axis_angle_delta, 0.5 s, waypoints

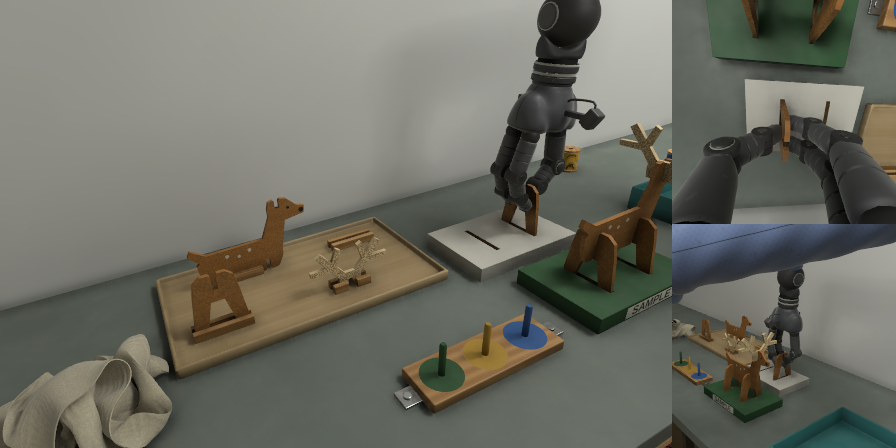R 594 -371 83, 7 8 -99, 36 93 10, 0, tips 0 -12 176, 15 11 178, -15 11 178. Base. Camera 358 310 392, 62 -63 -46, -74 -67 -7

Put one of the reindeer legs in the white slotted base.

position: 0.0 0.0 -1.2; rotation: 0.02 0.85 -0.52 0.1; thumb: 0.0 2.0 -1.0; index: 0.0 -1.4 -0.6; middle: 0.0 -1.6 -0.7
base: 0.0 0.0 0.0
